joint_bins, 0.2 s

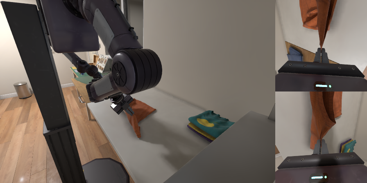R joints 7 52 -100 119 65 -51 -52, 242 -159 923, 56 0 -83, 83 0 56, 4. L joints -35 61 -40 122 26 -42 -41, 268 245 918, 51 0 -86, -86 0 -51, 3. Torso joints 939. Base. Camera -58 -679 1305, 51 77 -39, 83 -56 -1

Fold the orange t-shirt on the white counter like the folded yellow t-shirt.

139 134 128 139 126 120 125 11 134 127 131 132 126 122 125 9 128 128 128 128
